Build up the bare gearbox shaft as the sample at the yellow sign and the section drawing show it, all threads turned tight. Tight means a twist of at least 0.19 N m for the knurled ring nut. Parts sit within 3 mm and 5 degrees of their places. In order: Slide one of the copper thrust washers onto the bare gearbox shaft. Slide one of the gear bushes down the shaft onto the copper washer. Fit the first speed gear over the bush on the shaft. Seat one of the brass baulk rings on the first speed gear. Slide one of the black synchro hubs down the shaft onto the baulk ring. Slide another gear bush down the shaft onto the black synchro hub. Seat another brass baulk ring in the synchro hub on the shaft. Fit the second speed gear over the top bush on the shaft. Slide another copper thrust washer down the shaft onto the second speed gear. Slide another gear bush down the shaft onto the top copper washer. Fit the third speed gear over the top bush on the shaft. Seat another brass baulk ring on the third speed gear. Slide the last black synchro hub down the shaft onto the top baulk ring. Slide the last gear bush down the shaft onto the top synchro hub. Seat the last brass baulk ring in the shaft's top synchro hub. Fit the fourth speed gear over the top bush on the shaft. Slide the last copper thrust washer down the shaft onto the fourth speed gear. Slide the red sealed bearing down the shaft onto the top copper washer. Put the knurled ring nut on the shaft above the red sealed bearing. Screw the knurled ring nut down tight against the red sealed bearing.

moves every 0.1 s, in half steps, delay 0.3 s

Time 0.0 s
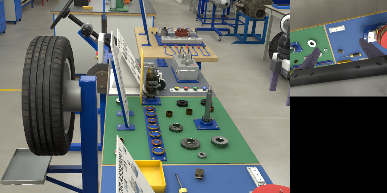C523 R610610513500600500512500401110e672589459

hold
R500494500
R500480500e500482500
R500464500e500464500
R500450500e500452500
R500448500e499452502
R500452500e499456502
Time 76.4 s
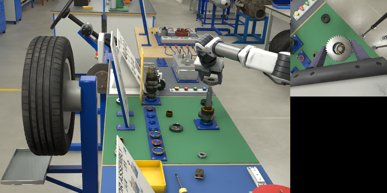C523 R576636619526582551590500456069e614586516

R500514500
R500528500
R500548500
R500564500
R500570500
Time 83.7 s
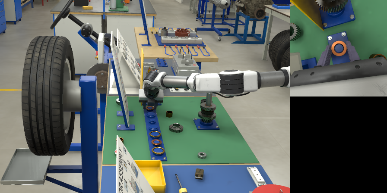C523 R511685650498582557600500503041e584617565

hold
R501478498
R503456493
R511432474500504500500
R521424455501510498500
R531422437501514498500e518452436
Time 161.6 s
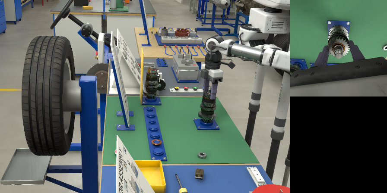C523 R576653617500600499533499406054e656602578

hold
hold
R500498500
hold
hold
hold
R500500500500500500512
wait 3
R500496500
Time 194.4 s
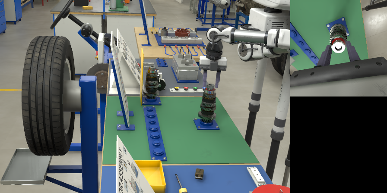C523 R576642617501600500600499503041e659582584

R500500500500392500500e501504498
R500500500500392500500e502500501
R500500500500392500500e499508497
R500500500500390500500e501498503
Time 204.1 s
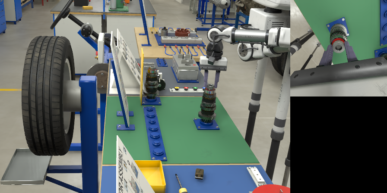C523 R576642617499600500400499507033e660580585

R500500500500610500500
R500500500500610500500
R500500500500612500500
R500500500500612500500e489538489
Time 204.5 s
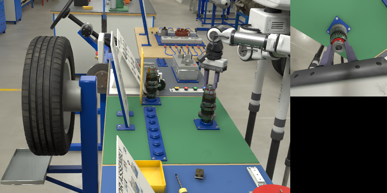C523 R576643617500600500431500573033e658591581

R500500500500612500500e497510497
R500500500500610500500e501502498
R501500498500610500500e504494502
R501500498500612500500e501508498
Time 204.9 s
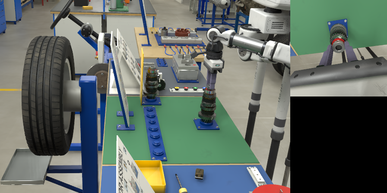C523 R576643617500600500504500600033e656598579

R501500498500612500500e502496501
R501500498500612500500e500500500
R501500498500610500500e502496501
R501500498500610500500e500502500
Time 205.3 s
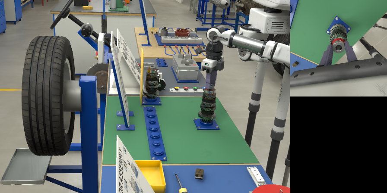C523 R576643617500600500566500575033e656598579

R501500498500612500500e502496501
R501500498500612500500e502496501
R499500497500612500500e499506497
R499500497500610500500e500498500
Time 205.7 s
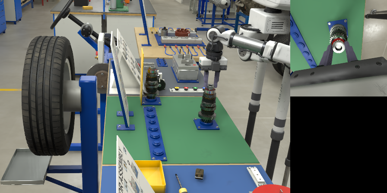C523 R576643617500600500600500495033e656598579

R499500497499610502500e504498502
R499500497499610502500e507490503
R499500497500612500500
R499500497500612500500e490530494
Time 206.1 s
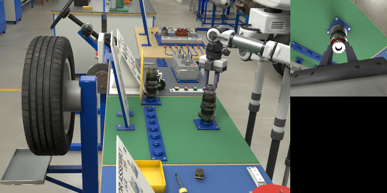C523 R576643617501600500574500433033e656598579

R499498497500604500500
R498498499499582502500
R498498499499556502500
R498498499500528500500
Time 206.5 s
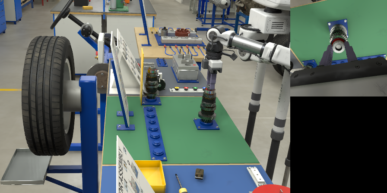C523 R576643617501600500504500400033e655601578

R498498499500510500500
hold
hold
R498498499499498502510
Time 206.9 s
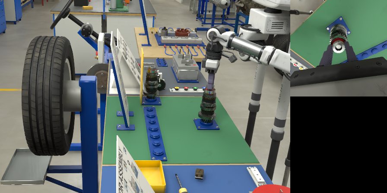C523 R576643617501600500470500404033e653606577

R498498499499498502508
hold
hold
R500500500
hold
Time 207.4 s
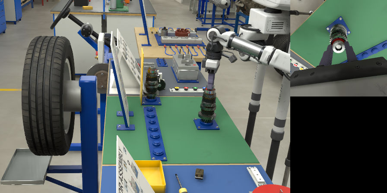C523 R576643617500600499470500405038e653606577

R500500500500484500500
R500500500502444501500
R500500500502408501500e516460509
R502500501500390500500
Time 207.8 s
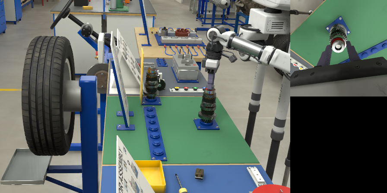C523 R576643617500600499470499404041e653606577

R502500501501388498500
R500500500500388500500
R498500499500390500500e514448514
R500500500500390500500
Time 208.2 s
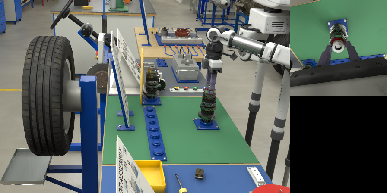C523 R576643617500600499534499406041e656597579

R502500501502390501500
R500500500500388500500
R500500500500388500500
R500500500500390500500e505480509
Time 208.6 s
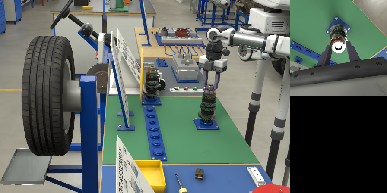C523 R576643617500600500591499458041e659586582

R500500500500390500500e503492503
R500500500500390500500e501504498
R500500500500388500500e503494503
R499500502500388500500e503502499
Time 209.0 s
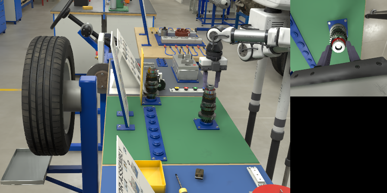C523 R576643617500600500597500526041e660580585

R500500500500388500500e502508496
R500500500500390500500e501504498
R500500500500390500500e502500501
R500500500500390500500e501496503
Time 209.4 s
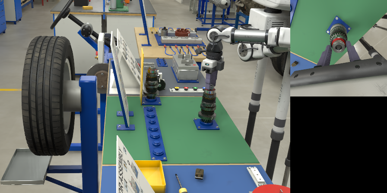C523 R576643617500600500541500591041e660581585

R500500500500388500500e500502500
R500500500500388500500e499496502
R500500500500390500500e499508497
R500500500500390500500e501496503
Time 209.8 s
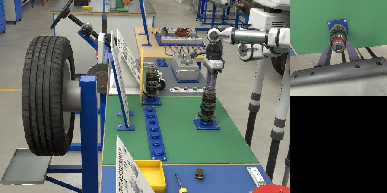C523 R576643617500600500464500593041e660580585

R500500500500398500500e501506498
R500500500498416499500e497504497
R500500500500442500500
R500500500500472500500
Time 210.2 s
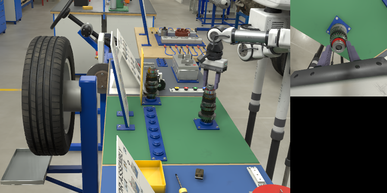C523 R576643617499600500413499549041e660581585

hold
R500500500
R500500500500500500488
hold
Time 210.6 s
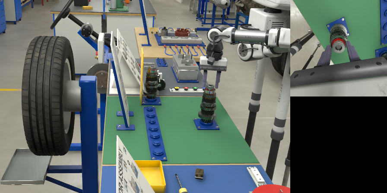C523 R576643617499600500400499507041e660580585

R500500500
hold
hold
hold
R500500500500516500500
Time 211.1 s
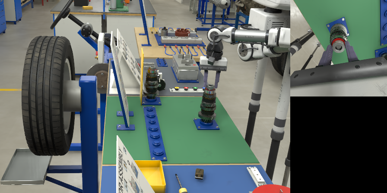C523 R576643617499600500400499507033e660580585

R500500500500558500495
R500500500500594500500
R500500500500608500500
R500500500500610500500
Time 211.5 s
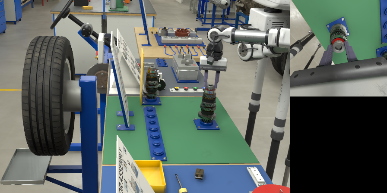C523 R576643617500600500401500515033e660581585

R500500500500612500500
R500500500500612500500
R500500500500612500500
R500500500500610500500e493518495
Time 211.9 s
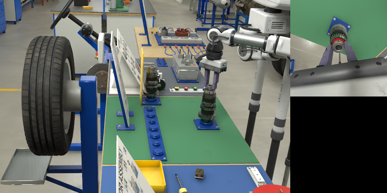C523 R576643617500600500439500579033e658590581

R500500500500610500500e499508497
R500500500500612500500e504490502
R501500498500612500500e500502500
R501500498500610500500e500500500
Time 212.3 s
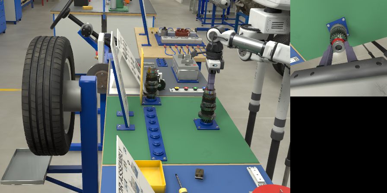C523 R576643617500600500523500597033e656598579

R501500498500610500500e500502500
R500500500500612500500e499506497
R500500500500612500500e500498500
R501500498500612500500e500500500
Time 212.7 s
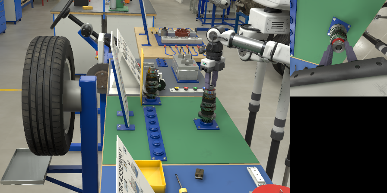C523 R576643617500600500585500552033e656598579

R501500498500612500500e506490502
R501500498500612500500
R501500498500610500500e502496501
R501500498500610500500e500500500
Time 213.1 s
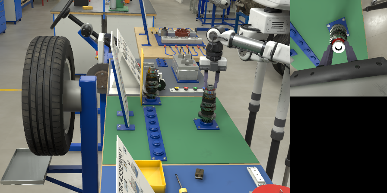C523 R576643617500600500597500475033e656598579

R500500500500610500500e502494501
R499500497500612500500e500500500
R499500497499612502500
R499500497499604502500
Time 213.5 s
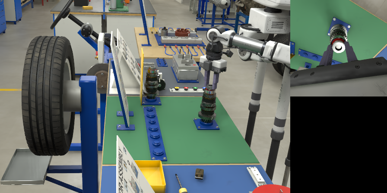C523 R576643617500600500559500419033e656598579

R498500499500584500500
R498500499500556500500
R498500499500528500500
hold
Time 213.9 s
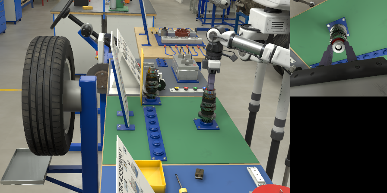C523 R576643617500600500488500401033e655602578

hold
R499500497499500502510
R499500497500500500508
Re504494500
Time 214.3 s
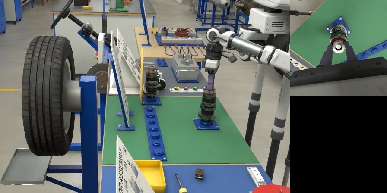C523 R576643617501600500470500405033e653605577

R500500500
R501500503499496502500
R499500502499464502500
R500500500500422500500
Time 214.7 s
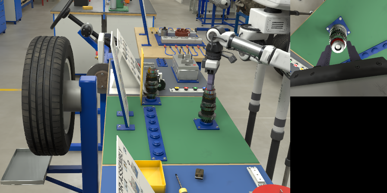C523 R576643617501600500470500405043e654604577

R500500500501396498500
R500500500500390500500e517450511
R500500500500388500500
R502500501500388500500
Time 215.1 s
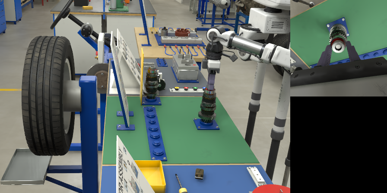C523 R576643617500600500514500401041e655600578

R500498500500388500500
R500500500500390500500
R500500500500390500500e514446519
R500500500500388500500
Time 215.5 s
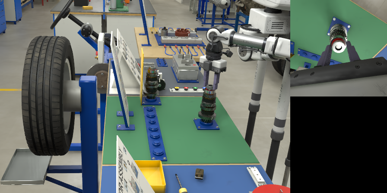C523 R576643617501600500574499433041e657592580

R500500500500388500500e508480508
R500500500500390500500e503494503
R500500500500390500500e503504499
R500500500500388500500e505492504
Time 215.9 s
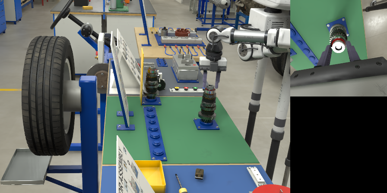C523 R576643617501600500600499506041e659581584

R500500500499388502500e503506499
R500500500500390500500e501506498
R500500500500390500500e499508497
R500500500500388500500e504498502
